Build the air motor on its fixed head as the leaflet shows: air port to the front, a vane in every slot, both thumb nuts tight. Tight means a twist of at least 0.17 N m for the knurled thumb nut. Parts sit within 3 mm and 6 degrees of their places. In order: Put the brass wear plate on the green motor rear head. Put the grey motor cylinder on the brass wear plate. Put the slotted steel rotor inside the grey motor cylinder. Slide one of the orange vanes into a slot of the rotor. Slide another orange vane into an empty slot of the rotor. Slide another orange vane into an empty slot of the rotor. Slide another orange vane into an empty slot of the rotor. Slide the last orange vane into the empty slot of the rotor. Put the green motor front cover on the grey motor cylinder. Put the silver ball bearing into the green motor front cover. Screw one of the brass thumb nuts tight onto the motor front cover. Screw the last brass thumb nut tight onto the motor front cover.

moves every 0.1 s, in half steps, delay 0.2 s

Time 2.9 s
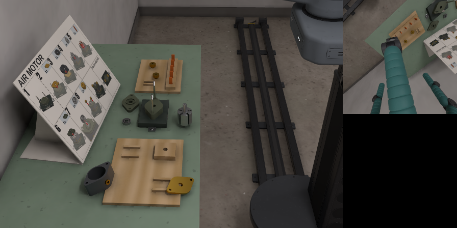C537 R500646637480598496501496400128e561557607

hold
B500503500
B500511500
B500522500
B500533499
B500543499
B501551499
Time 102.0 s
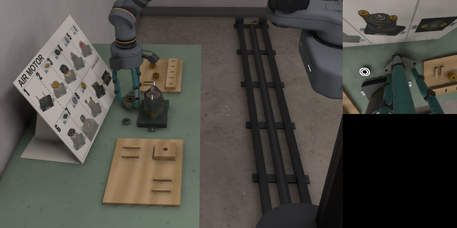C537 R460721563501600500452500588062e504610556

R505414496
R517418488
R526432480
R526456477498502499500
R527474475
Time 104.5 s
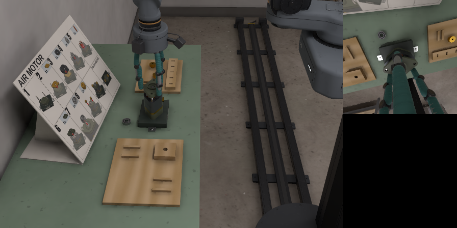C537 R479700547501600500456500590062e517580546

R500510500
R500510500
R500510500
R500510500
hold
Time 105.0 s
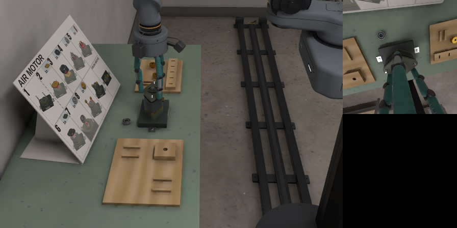C537 R479703547501600500456500590062e516582546

R500502500
hold
hold
R500502500500500500515
R500502500500500500511
hold
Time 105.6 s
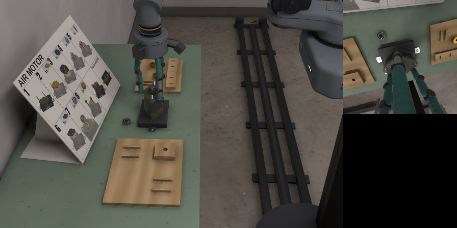C537 R479704547501600500456500590062e515583546

hold
hold
hold
R500482500
R500466500
R501462498
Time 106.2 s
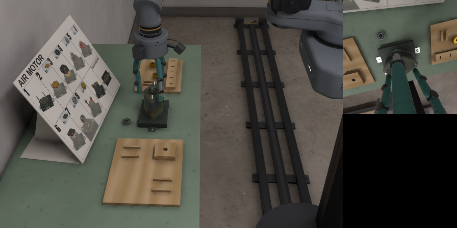C537 R480704547501600500456500590073e515583546

R497466498500500500466
R482476494
R470486489
R462498483
R456508481
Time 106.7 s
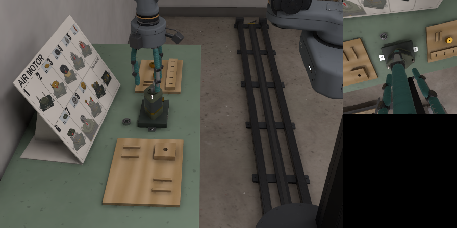C537 R477695546501600500456500590065e519579545

R455512483
R457518484
R459530484
R459546484
R459568484
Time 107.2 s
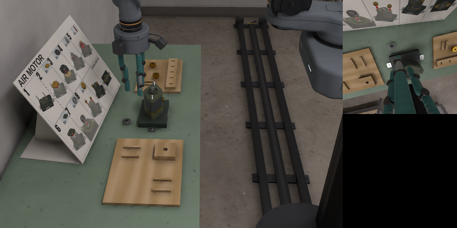C537 R466698541502600500456501590039e512587542

R465582486
R478574493
R488554499
R496528499
R498508499
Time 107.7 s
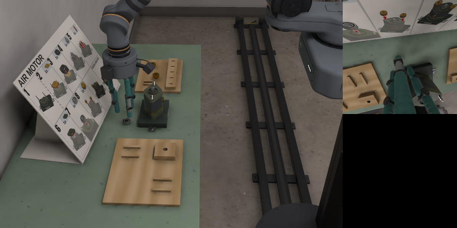C537 R458715538502600500456501590039e503605539

hold
hold
R499514502
R499528502498500499500
R500530500
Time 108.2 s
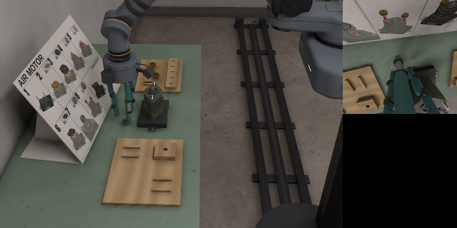C537 R457719538501600500456500590039e502607539

R500524500
hold
R500502500
hold
R500500500500500500480
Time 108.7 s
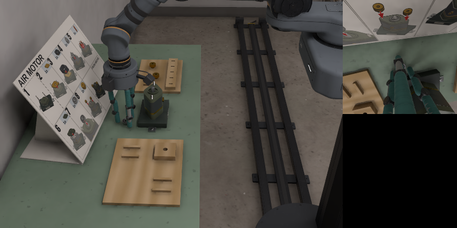C537 R457725538502600500456501590039e501613539

hold
hold
hold
hold
hold
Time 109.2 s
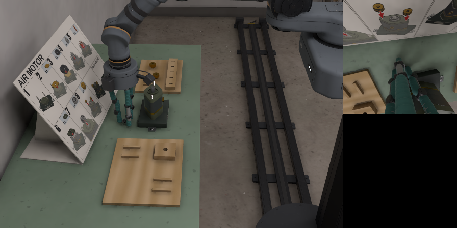C537 R457724538502600500456501590027e501612539

R500500500500500500491
hold
hold
hold
hold
hold
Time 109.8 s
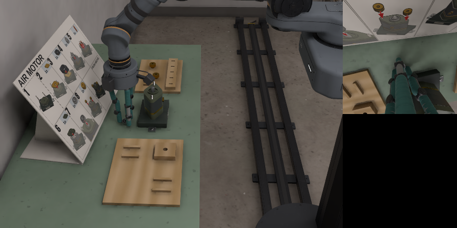C537 R457725538502600500456501590026e501612539

hold
R500486500
R502470501
R508456503
R516446505
R524428508
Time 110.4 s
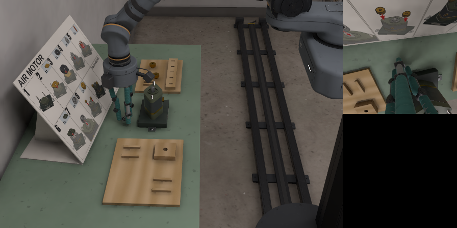C537 R457721538502600500456501590026e502610539

R531412512
R538410517
R542422518501498498500
R541448516
R539474515500500497500
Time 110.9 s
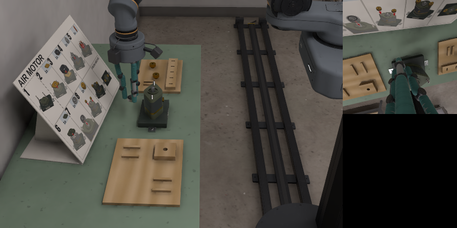C537 R464701541500600500456501590026e510590541

R545488517
R550494521
R541504516500500500500
R524514508
R509512502
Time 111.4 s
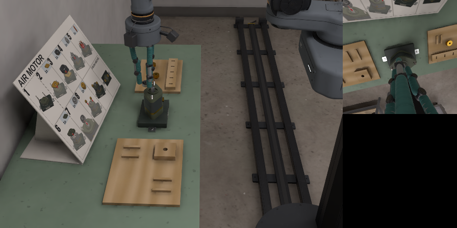C537 R476693546501600500455501589026e519578545

R502506501
hold
hold
hold
R499504502
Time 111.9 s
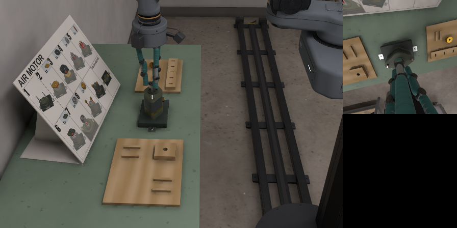C537 R479695547501600500455501589026e519578546

R499508502
R499510502
R500510500
R500512500
R500512500
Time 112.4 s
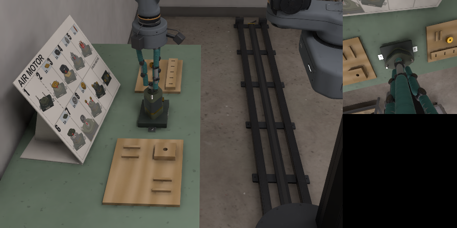C537 R479696547501600500455501589026e518579546

R500510500
R500510500
R502510501
R502510501
hold
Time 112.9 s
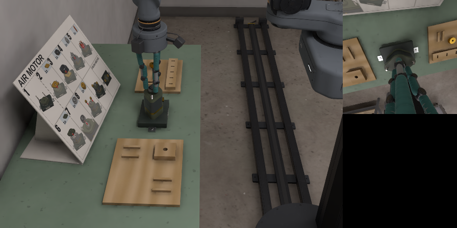C537 R479700547501600500455501589026e517581546

R500502500
R500502500
hold
R500502500500500500515
R500502500500500500511
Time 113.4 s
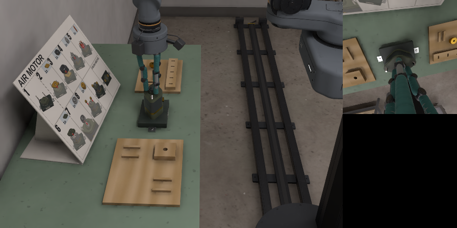C537 R479701547501600500455501589026e516581546

hold
hold
hold
hold
R500482500
R500466503500502500500
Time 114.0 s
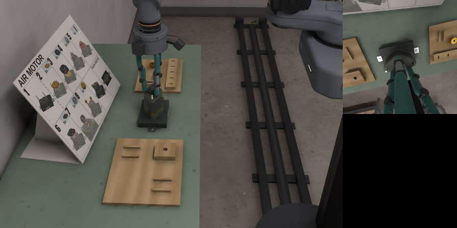C537 R479701547501600500455501589037e516581546

R501468511501502498503
R502480524501504498503
R500492536500504500497
R498500544500504500500
R500502548500506500500
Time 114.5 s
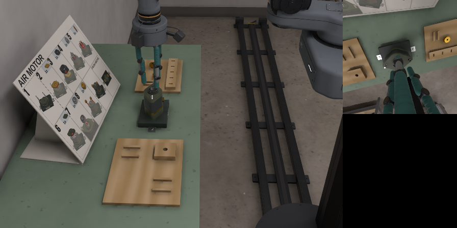C537 R479695549501600500457500590040e519578547

R501504551500506500500
R500508556500506500500
R500514566500506500500
R500526581500508500500
R500538594500512500500
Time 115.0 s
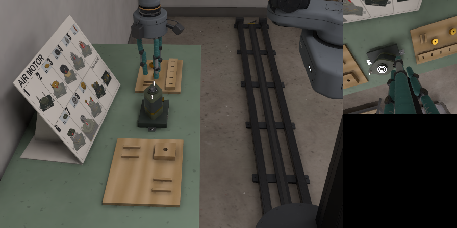C537 R479696563501600500461501592034e519580556

R499542598502512501500
R501542597502510501500
R500540591502510501500
R500536578502510501500
R501536554
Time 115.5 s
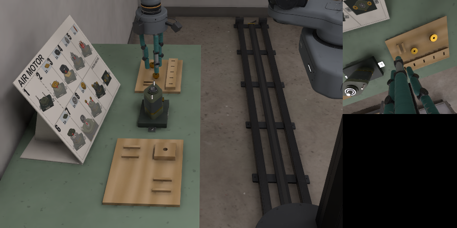C537 R479705588502600499470501595035e517590573

R499532527502502501500
R497520510
hold
R500498500
hold
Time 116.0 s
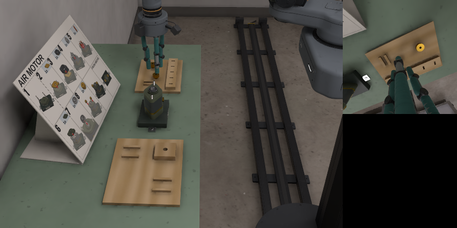C537 R479714601502600500475501597035e516599582

R501502498
R501514498502488501500
R501526498500478503500
R501530498
R500526500500496500500
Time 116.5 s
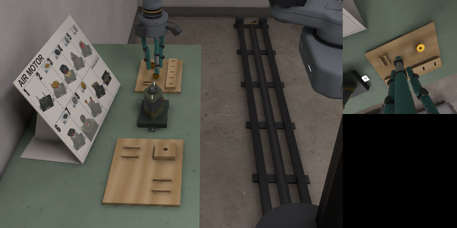C537 R479715600501600501471500596035e516599582

R499514502
R500504500
hold
hold
hold
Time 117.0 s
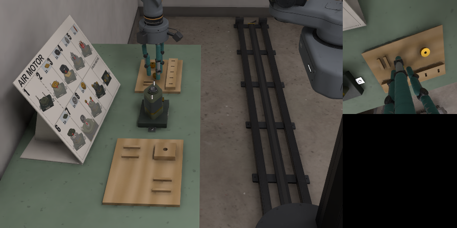C537 R479721600500600500465500594034e515603583

R500500500500500500480
hold
R500500500
hold
hold
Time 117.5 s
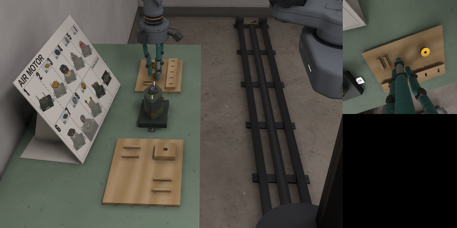C537 R479720600500600500465500594023e515603583

hold
R500500500500500500492
hold
hold
hold
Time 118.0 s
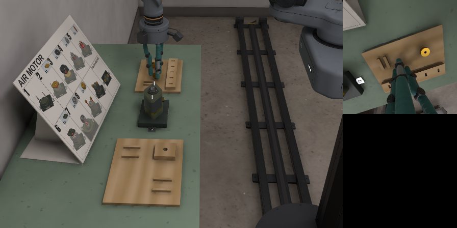C537 R479720600500600500465500594022e515603583

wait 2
R500486497500498500500
R499472494
R501466483500494500500
R502470468500484500500
R498468453500464500500
R500464442500446497500
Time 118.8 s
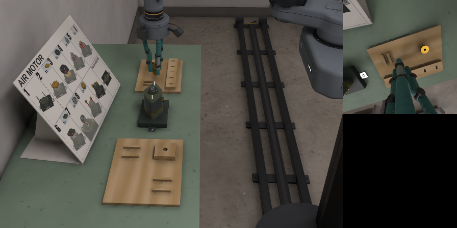C537 R479715598500600501461499592022e516599581

R501456430500436497500
R500452422500434497500
R499450416498432499500
R501452417498434499500
R501456427500434497500
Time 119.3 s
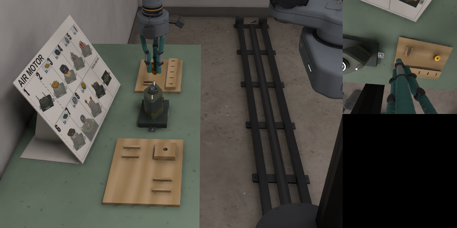C537 R479705582500600501423499564022e518587570

R502462436500438497500
R501472440498450499500
R499484443498464499500
R499500462498478499500
R498512480498488499500
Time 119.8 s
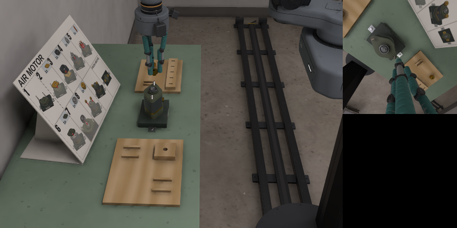C537 R480693561500600500400500507022e522578557

R499512494
hold
hold
hold
hold
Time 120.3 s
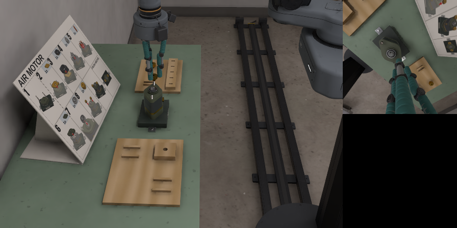C537 R479695557501600500400501499022e521579554

R500504500
R500510500
R500512500
R500510500
R500510500
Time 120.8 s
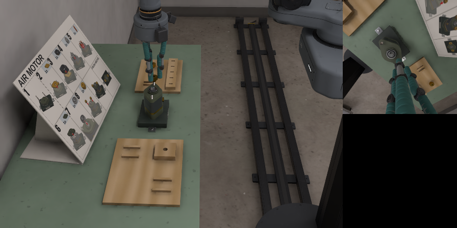C537 R479696557501600500400501499022e520580554

R500510500
R500508500502500501500
hold
R500500500500500500500
hold
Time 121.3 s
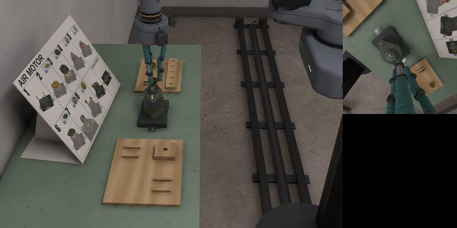C537 R479698557501600500400501499022e519581554

hold
hold
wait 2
R500500500500544500504
R500500500500590500500
R500500500500606500500
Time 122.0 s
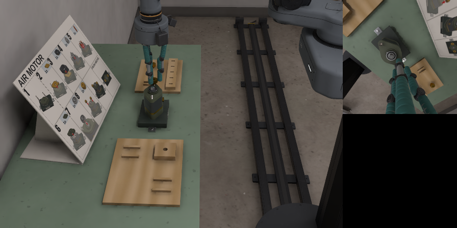C537 R479698557501600500400501503022e519581554

R500500500500606500500
R500500500500606500500
R500500500500606500500
R500500500500606500500
R500502500500606500500
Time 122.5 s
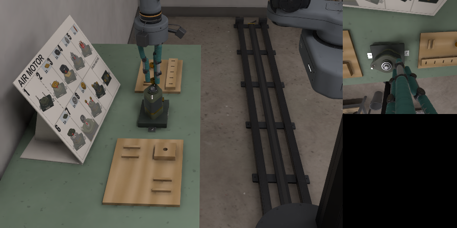C537 R479698557501600500449500586022e518580553

R500502500500606500500
R500502500500606500500
R500502500500606500500
R500502500502606501500
R500502500502604501500
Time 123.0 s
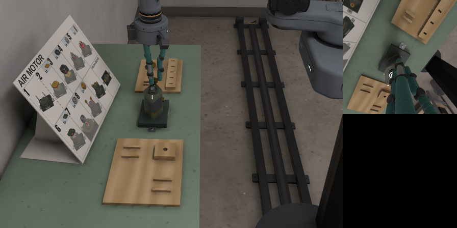C537 R479698557501600500546500589022e518580551

R500502500500606500500
R502502501500608500500
R502502501500606500500
R500502500500606500500
R500502500500606500500
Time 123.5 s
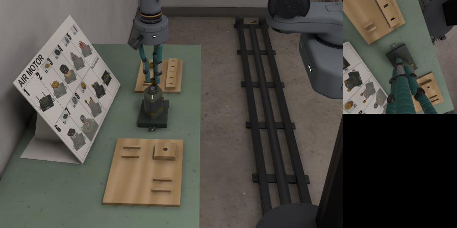C537 R479698556501600500598499519022e517580549

R502502501500606500500
R502502501500606500500
R502502501500608500500
R502502501500606500500
R502502501500606500500
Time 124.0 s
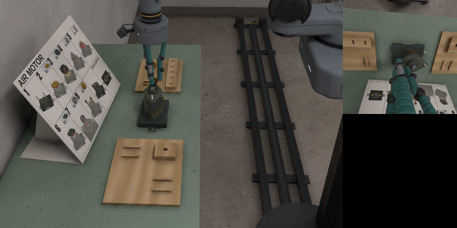C537 R479698556501600500567499426022e518581546

R502504501500598500500
R502502501500560500500
R502502501501520498500
hold
hold
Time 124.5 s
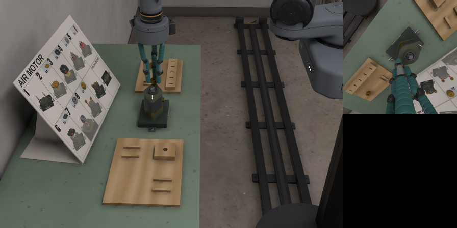C537 R479698556500600500486500401022e518582544

R500500500
hold
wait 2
R502502501500456500514
R502502501500412500507
R502502501500398500500
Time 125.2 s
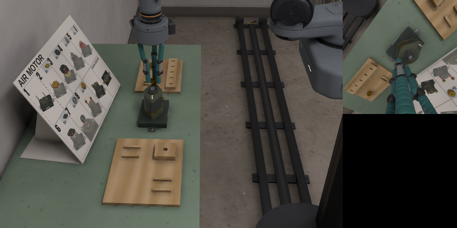C537 R479698556501600500486500401022e518582544

R497500500500398500500
R498500499500394500500
R500500500500396500500
R500500500500398500500
R500500500500396500500
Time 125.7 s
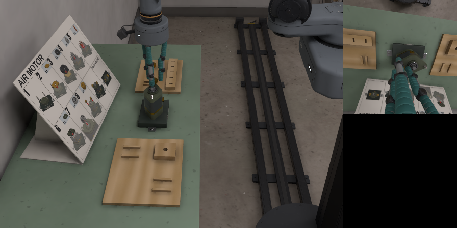C537 R479699556501600500578500437029e518581546

R500500500498396499500
R500500500498398499500
R499500502500396500500
R500500500500396500500
R500500500500398500500
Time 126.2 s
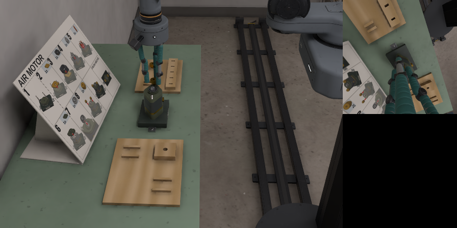C537 R479699557501600500595499530029e517580548

R500500500500396500500
R500500500498396499500
R500500500498396499500
R500500500500396500500
R500500500500396500500
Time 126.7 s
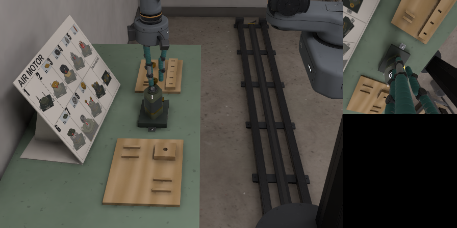C537 R480699557501600500527500596029e518580550

R500500500498396499500
R500500500498394499500
R499500502500396500500
R500502500500396500500
R501502498500394500500
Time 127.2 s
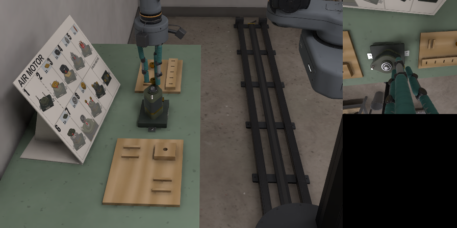C537 R479699557501600500434500575029e518580552

R500500500500398500500
R500500500500396500500
R500500500500396500500
R500500500500396500500
R500500500500404500500
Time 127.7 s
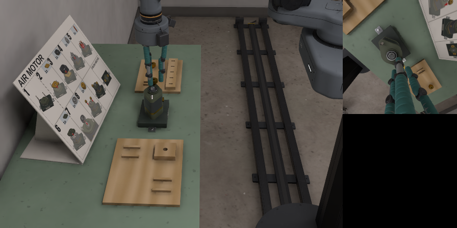C537 R479699557500600500400500495029e519581554

R500500500500440500500
R500500500500480500500
hold
R500500500500500500488
hold
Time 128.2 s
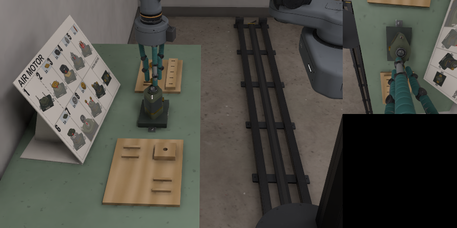C537 R479699557500600500425500434029e520581555

hold
hold
hold
R500498500500502500492
hold
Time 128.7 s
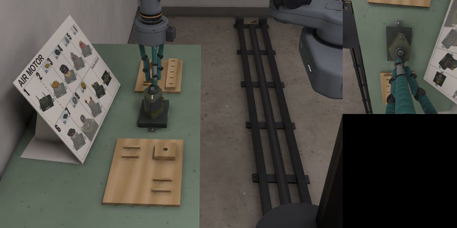C537 R479699557500600500425500434023e520581555

R500498500500500500500
hold
hold
R500498500500500500504
hold
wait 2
